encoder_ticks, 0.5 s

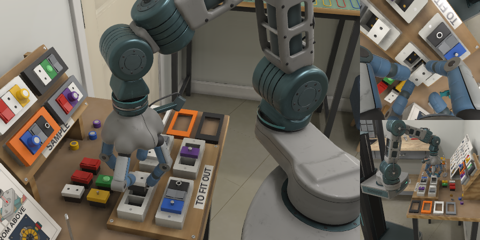R joints 39 -93 7 115 0 57 -54, 383 160 935, 0 -1 -100, -30 95 -1, 48, tips 0 -33 129, 28 0 159, 0 34 127, -27 0 159. Torso joints 554. Base. Camera 37 584 1453, 41 -70 -58, -86 -51 0
2494,987,2133,3361,2053,2702,1438,48,0,-33,129,28,0,159,0,34,127,-27,0,159,554,0,0,2048

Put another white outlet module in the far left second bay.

2496,989,2163,3383,2047,2650,1439,48,0,-33,129,22,0,157,0,33,128,-20,0,157,554,0,0,2048
